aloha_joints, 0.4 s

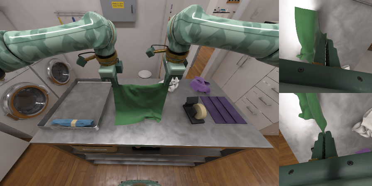R joints 114 32 -89 105 134 -114 20, 486 -120 218, 15 0 -99, 99 0 15, 2. L joints 110 31 -87 104 132 -115 21, 490 108 206, 14 0 -99, 99 0 14, 4. Torso joints 299. Base. Head 0 45. Camera 163 0 476, 71 0 -71, 0 -100 0
[1.925, 0.535, -1.519, 1.810, 2.300, -2.001, 0.367, 0.04, 1.986, 0.567, -1.554, 1.829, 2.332, -1.983, 0.343, 0.02, 0.299, 0.000, 0.000, 0.000, 0.000, 0.786]

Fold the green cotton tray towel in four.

[2.119, 0.572, -1.532, 1.959, 2.508, -2.032, 0.504, 0.05, 2.177, 0.605, -1.562, 1.974, 2.538, -2.012, 0.482, 0.02, 0.299, 0.000, 0.000, 0.000, -0.001, 0.786]
